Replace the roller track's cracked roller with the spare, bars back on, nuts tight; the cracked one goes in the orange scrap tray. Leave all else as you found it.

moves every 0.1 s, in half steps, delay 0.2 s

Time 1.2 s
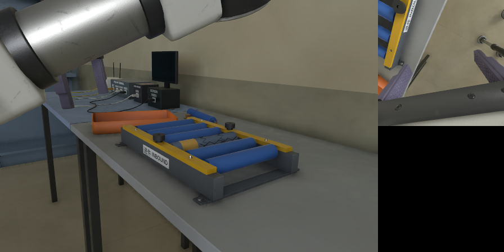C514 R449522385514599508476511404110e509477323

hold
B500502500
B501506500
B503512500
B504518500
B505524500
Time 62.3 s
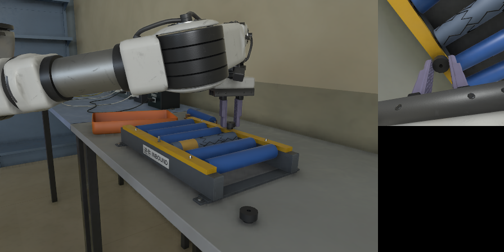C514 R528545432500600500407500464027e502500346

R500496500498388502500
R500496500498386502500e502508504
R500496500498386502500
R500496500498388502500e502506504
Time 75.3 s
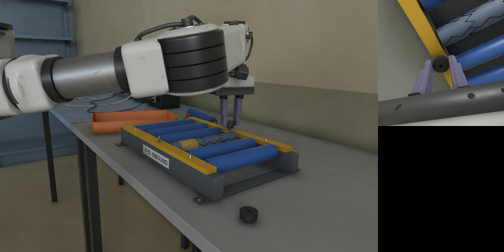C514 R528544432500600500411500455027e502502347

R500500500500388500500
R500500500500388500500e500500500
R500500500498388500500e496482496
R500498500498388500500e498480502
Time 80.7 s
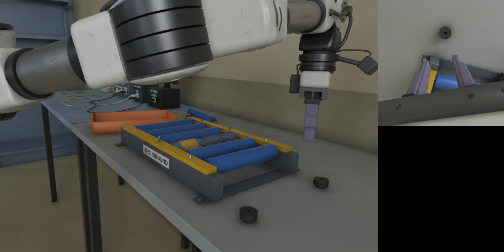C514 R559538384500600500453500412039e494495324

R440500592502524500500e511490533
R442500593502524500500e510492535
R441500590500524500500e512490541
R441502590500524500500e511490547
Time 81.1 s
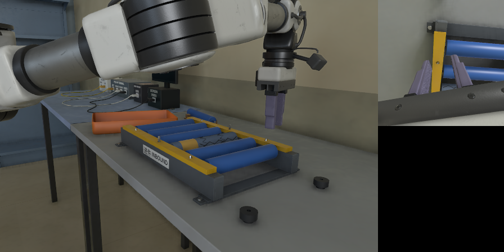C514 R547537404500600500438500421035e495492329

R443502591500524500500e511490551
R445504587502524500500e511492553
R455512570502522500500
R467524549500518500500
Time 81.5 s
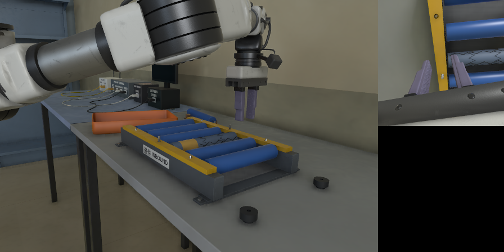C514 R534537423500600499425500433035e498490339

R483536526500512500500
R495544510500506500500
R500540500e502512496
R500532500e502510498
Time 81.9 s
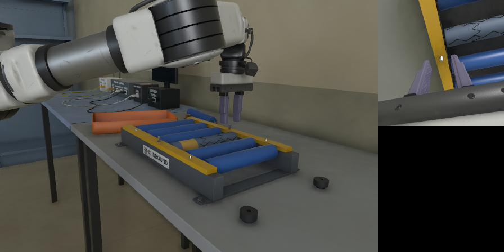C514 R528543432500600499418500443035e500491346

R500516500
hold
hold
R500500498500502500475
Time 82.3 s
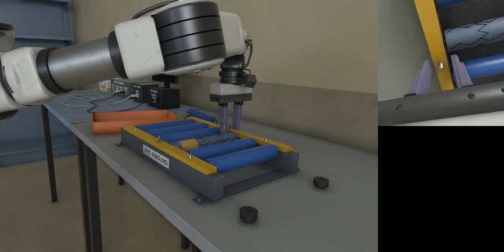C514 R528549432500600500418500443035e500494346

hold
R500500500
hold
hold
hold
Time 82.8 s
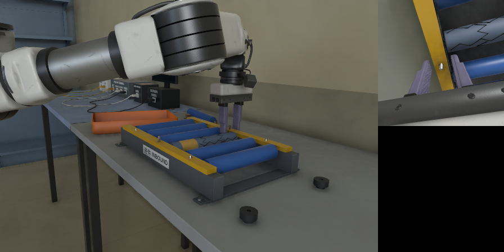C514 R528549432500600500417500444034e500494346

hold
hold
R500488500
R500474500
R500456500
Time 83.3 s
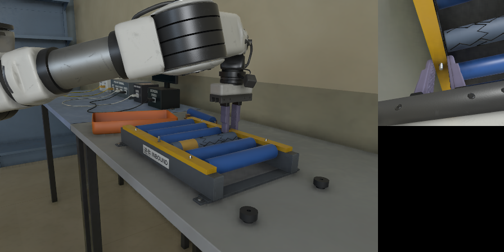C514 R528549432500600500417499444022e500494346

R504448500
R522454502e497480514
R544468506e500488524
R573482509500498500500e504498541
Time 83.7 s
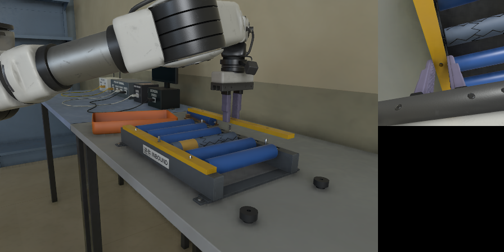C514 R529540432500600500417500444022e500491347

R596496510e507508553
R599514510e508518559
R590534509e508528557
R566564507e508538539
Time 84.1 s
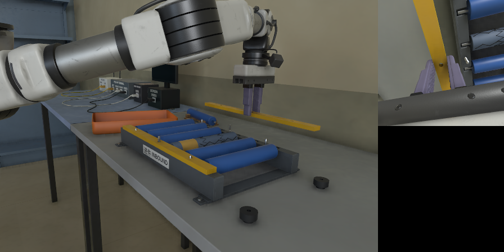C514 R545537434499600500418499443022e500490355

R542586504e508546519
R520586502e508544505
R506570501e506532499
R500546500
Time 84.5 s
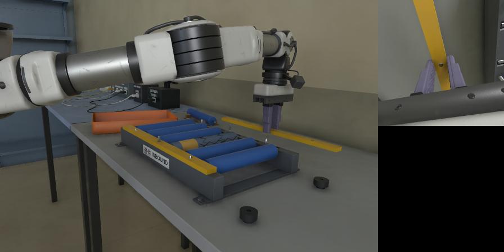C514 R558552435499600500418499443022e502498364

R500526500500500500512
R500512500
hold
hold
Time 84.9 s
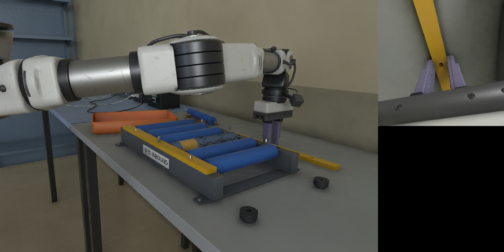C514 R558561435500600500418500443022e503503363

hold
hold
R498482500
R498460500
R496432498
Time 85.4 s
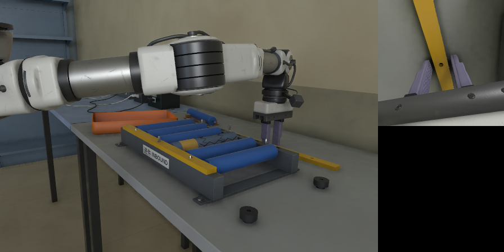C514 R558561435500600500418499443034e503504364

R488416495
R471414487e490450477
R452426479
R433454467
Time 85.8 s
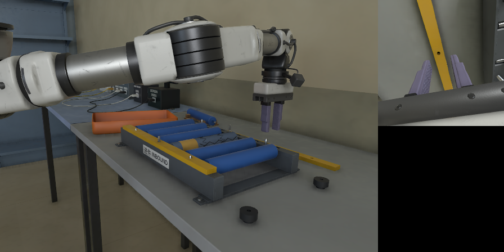C514 R556546434500600500418500443034e502498363

R416480459e487478414
R404494454e483484408
R400498454e479486411
R400502454e476488417
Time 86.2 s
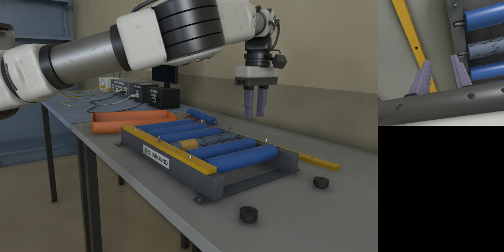C514 R541537427500600500418500443034e500490350

R400502454e474490421
R398500453502500502500e473490429
R400500454e471492433
R400500454e468492436
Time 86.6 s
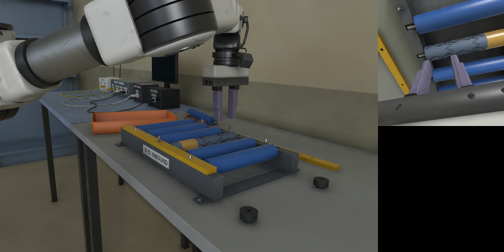C514 R520537417501600500418500443034e495487333

R400500454e468494440
R398502453e467494444
R404504456e467496448
R421514464e474502459
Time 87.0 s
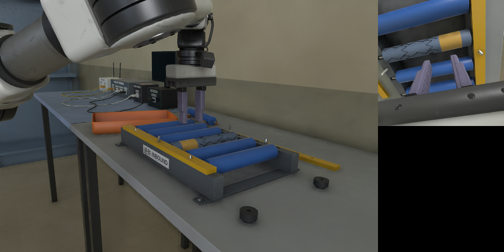C514 R499537407501600500418501443034e488485319

R442524474
R467536485
R486544495
R498542500
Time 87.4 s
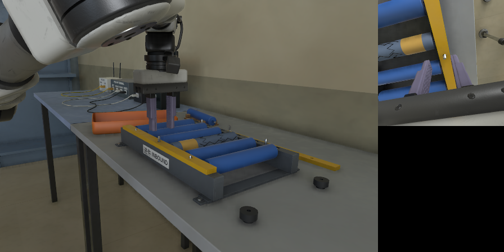C514 R484540400500600500418500443034e483485310

R500532500500498500500
R500516500
Re498494502
hold
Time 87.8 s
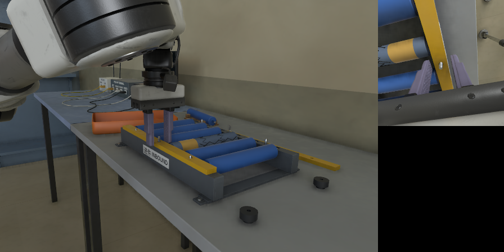C514 R483548400500600500418500442034e484490309

R500500500500500500476
hold
hold
hold
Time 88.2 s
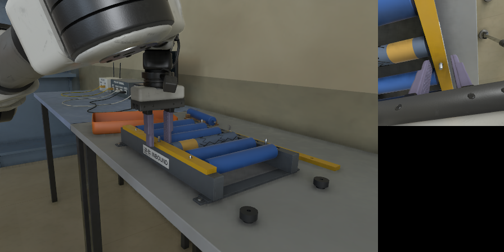C514 R483548400500600500418500442034e483489309

hold
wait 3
R500488500
R500476500
R500462500
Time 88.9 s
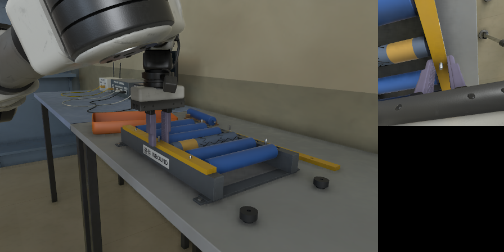C514 R483548400500600500418500442022e483489309

R504452500
R516454506
R531466515e506484517
R558480526e515488528
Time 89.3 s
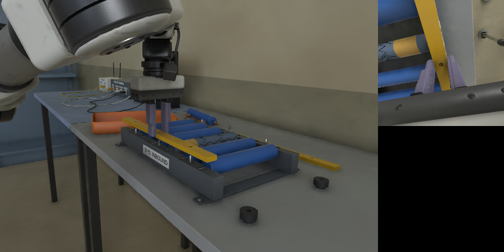C514 R483541400500600500419500442022e483487309

R581490534e526498541
R594498540e531506547
R598500542e533508554
R600500542e531508555
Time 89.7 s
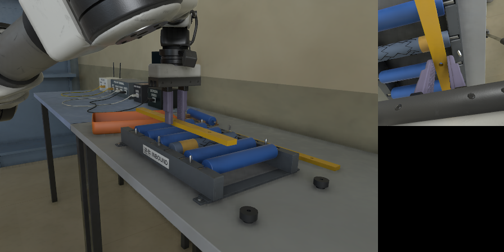C514 R494536405500600500419500442022e486485315

R600502542500502498500e530508559
R600502542e530512563
R600500544e527510567
R598502544e525510571
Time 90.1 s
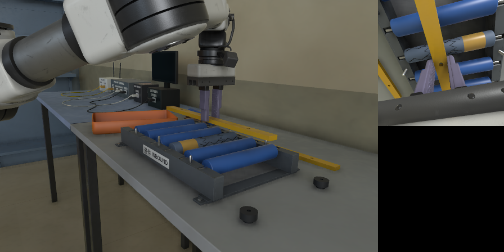C514 R515537414499600500418499442022e493487327

R596504542e523512573
R587520537e519520566
R573542530e518530556
R550570521e516538538
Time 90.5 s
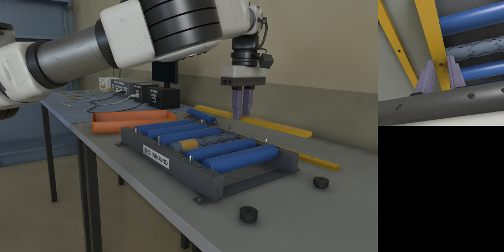C514 R536537423499600500418499443022e498489342

R529586513e513546515
R512580505e510540505
R504562500e506526501
R500540500e502518496
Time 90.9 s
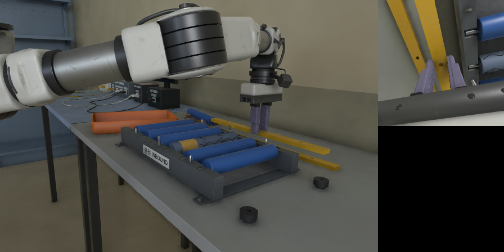C514 R548550428500600500418500443022e502497350

R500524500500500500512
R498510500
hold
hold
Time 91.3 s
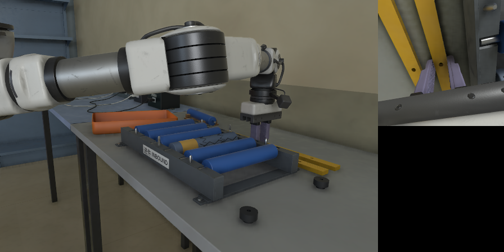C514 R548560428500600500418500443022e502502350

hold
R500500500
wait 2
R500482500
R500460500
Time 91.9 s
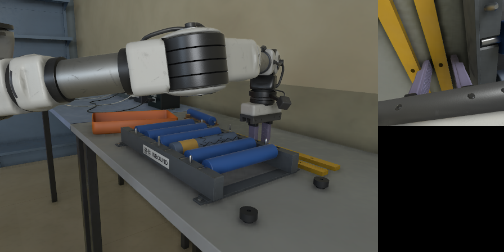C514 R548561428500600500418500443034e502502350

R498430500500498498500
R496412500498496498500e491454505
R494414495498490496500e488450499
R490430495499484492514e489458491
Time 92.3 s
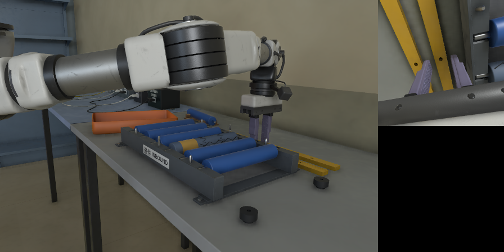C514 R548553428500600500418500442034e502499350

R485458490497478488500
R481482488497472486500
R479496486498468484500
R477500488496466481500
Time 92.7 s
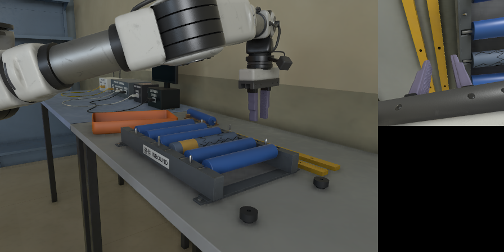C514 R546538427507600499425504434034e500490348

R475502487496466481500e488486463
R477502490496466481500
R477502488496466481500
R477500488498466484500
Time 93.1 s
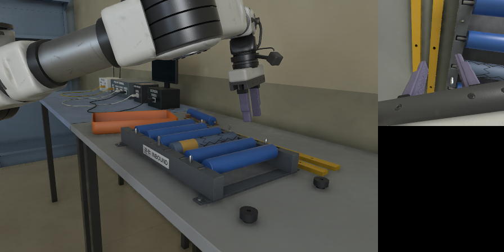C514 R541538424520598500445511417048e497488340

R477500488498466484500
R477502490496466481500
R475502491496466481500e484494464
R475500489496466483500e480490462
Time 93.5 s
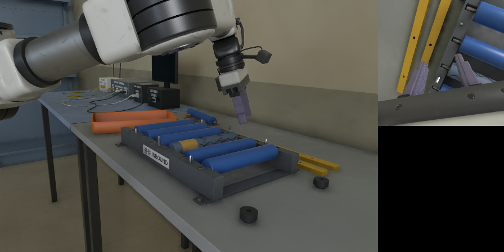C514 R536538421532594504469515406048e494487331

R475500487496466483500
R477500490498466482500
R477502492498466482500
R475500491496466481500
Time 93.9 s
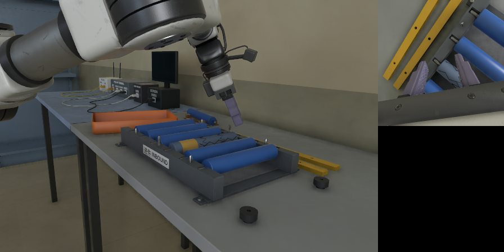C514 R531538419543589511495515401048e490486323

R473500491496466481500
R475500489498466484500
R475502489498468484500
R475500491496468481500e474504459
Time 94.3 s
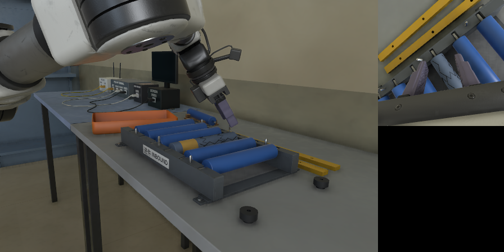C514 R525538417551583521522511403048e486487315

R473500491496468481500e472504461
R475500491498470484500e472510461
R481502494497476488500
R488500497499484492500
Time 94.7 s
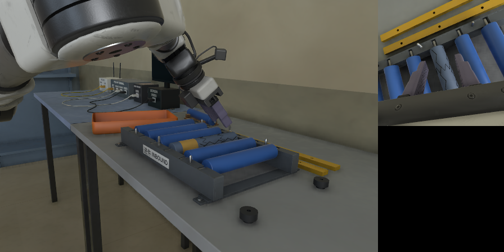C514 R520538415556577532546504411048e481489306

R494500497498492496500
hold
hold
hold
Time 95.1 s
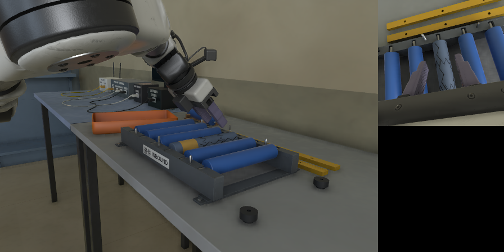C514 R517538414556573539557500418048e477490301

R498516500
R498532502
R498546502
R498552500
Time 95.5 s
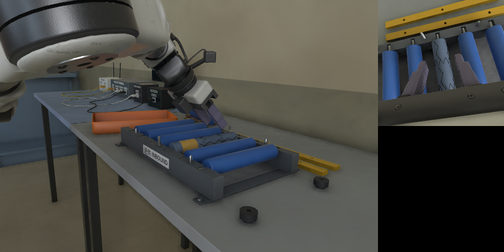C514 R516540414556573538557499418048e477491301

R498546498
R498532500
R500516500
hold
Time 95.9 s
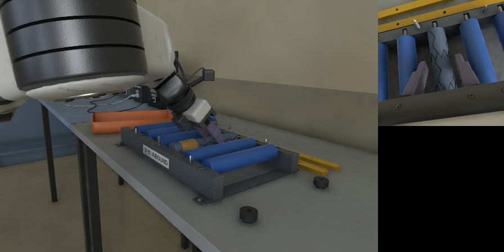C514 R516550414556573539557500418048e480497301

hold
R500500500500498500474
hold
hold
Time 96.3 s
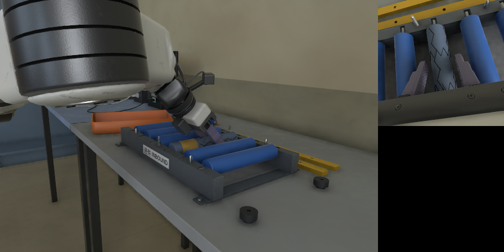C514 R516551414556573539557500418048e480498302

hold
hold
hold
hold
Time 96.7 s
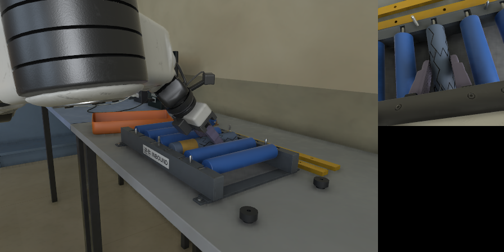C514 R516551414556573539558500418033e480498301

hold
R500486500
R500472500
R498450502
R495436508500502500500
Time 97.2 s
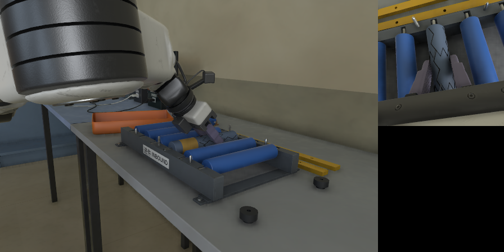C514 R516549414556573539558500418033e480497301

R483438524500504500500
R469450547502506500500
R453470568502508500500e542456581
R443486583500508500500e560476607
